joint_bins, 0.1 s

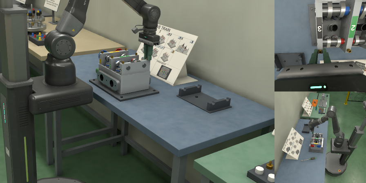R joints 8 30 96 0 54 170, 481 -125 184, 0 0 -100, -4 100 0, 17. Torso joints 545. Base. Camera -646 -1530 695, 57 74 -36, 81 -59 5

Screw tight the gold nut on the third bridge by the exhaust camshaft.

128 126 126 128 132 128 116 128 128 128 128
